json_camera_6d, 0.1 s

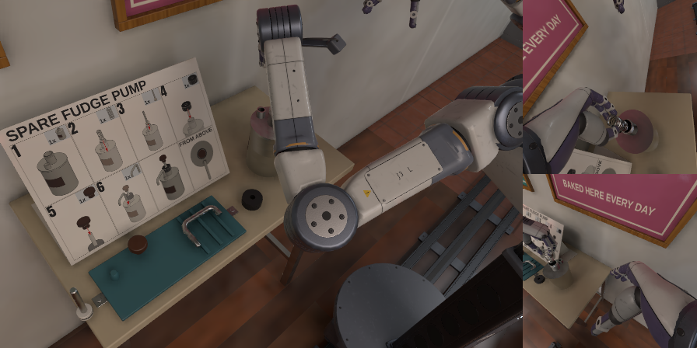R 306 -380 951, -31 87 38, -84 -44 33, 96, tips 15 -12 123, 21 106 124, 4 106 125, -13 107 122, -28 104 102. L 42 -196 876, -7 63 77, -12 77 -63, 17, tips 15 -29 124, 24 -62 126, 6 -61 125, -10 -43 56, -22 -41 51. Base. Camera 796, 13 -64 -76
{"right": {"position": [0.306, -0.380, 0.951], "rotation": [-0.454, 0.218, -0.864, -0.836, -0.439, 0.329], "gripper": 0.096, "thumb": [0.015, -0.012, 0.123], "index": [0.021, 0.106, 0.124], "middle": [0.004, 0.106, 0.125], "ring": [-0.013, 0.107, 0.122], "little": [-0.028, 0.104, 0.102]}, "left": {"position": [0.042, -0.196, 0.876], "rotation": [0.990, 0.137, -0.017, -0.117, 0.765, -0.633], "gripper": 0.017, "thumb": [0.015, -0.029, 0.124], "index": [0.024, -0.062, 0.126], "middle": [0.006, -0.061, 0.125], "ring": [-0.010, -0.043, 0.056], "little": [-0.022, -0.041, 0.051]}, "base": [0.000, 0.000, 0.000]}

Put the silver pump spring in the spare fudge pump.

{"right": {"position": [0.306, -0.379, 0.950], "rotation": [-0.454, 0.218, -0.864, -0.836, -0.440, 0.329], "gripper": 0.096, "thumb": [0.015, -0.012, 0.123], "index": [0.021, 0.106, 0.124], "middle": [0.004, 0.106, 0.125], "ring": [-0.013, 0.107, 0.122], "little": [-0.028, 0.104, 0.102]}, "left": {"position": [0.044, -0.197, 0.879], "rotation": [0.990, 0.139, -0.025, -0.124, 0.767, -0.630], "gripper": 0.002, "thumb": [0.017, -0.041, 0.121], "index": [0.023, -0.053, 0.123], "middle": [0.006, -0.057, 0.124], "ring": [-0.010, -0.044, 0.056], "little": [-0.021, -0.041, 0.051]}, "base": [0.000, 0.000, 0.000]}
